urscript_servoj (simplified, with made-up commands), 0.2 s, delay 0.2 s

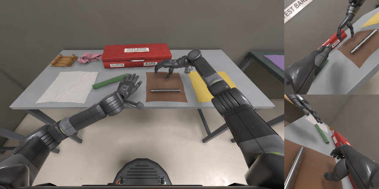R joints 67 21 -46 41 102 -68 -70, 650 -131 926, 11 33 -94, 32 88 34, 62, tips 15 8 124, 21 85 126, 4 85 125, -13 86 121, -27 88 109. L joints 40 32 -58 123 1 -74 56, 480 54 931, 41 -10 -90, -88 21 -43, 30, tips 55 -104 74, 27 -143 97, 5 -153 102, -18 -145 97, -40 -123 85. Torso joints 309. Base. Head 0 49. Camera 85 -1 1395, 64 0 -77, 0 -100 0
right: servoj([1.1683, 0.3684, -0.7971, 0.7214, 1.7721, -1.1806, -1.2248])
right: rq_move(90)
right: set_thumb([0.015, 0.008, 0.124])
right: set_index([0.021, 0.085, 0.126])
right: set_middle([0.004, 0.085, 0.125])
right: set_ring([-0.013, 0.086, 0.121])
right: set_little([-0.027, 0.088, 0.109])
left: servoj([0.7042, 0.5545, -1.0166, 2.1489, 0.0212, -1.2904, 0.9840])
left: rq_move(177)
left: set_thumb([0.055, -0.104, 0.074])
left: set_index([0.027, -0.143, 0.097])
left: set_middle([0.005, -0.153, 0.102])
left: set_ring([-0.018, -0.145, 0.097])
left: set_little([-0.040, -0.123, 0.085])
set_torso([0.309])
set_base([0.000, 0.000, 0.0000])
set_head([0.0002, 0.8490])

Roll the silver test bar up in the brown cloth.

right: servoj([1.1681, 0.3684, -0.7969, 0.7209, 1.7722, -1.1803, -1.2257])
right: set_middle([0.004, 0.086, 0.125])
left: servoj([0.7036, 0.5405, -1.0223, 2.1560, 0.0143, -1.3091, 0.9834])
left: rq_move(176)
left: set_thumb([0.055, -0.104, 0.075])
left: set_index([0.027, -0.144, 0.096])
set_base([0.000, 0.000, 0.0001])
